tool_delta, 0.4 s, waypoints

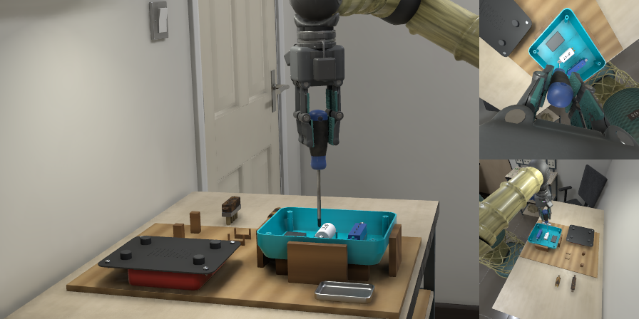R 124 232 1301, 0 100 -1, 98 0 22, 31. Base. Camera 1339, -1 20 98, 100 4 0

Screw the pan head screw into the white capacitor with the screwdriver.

R500500498500500399470 B500500500
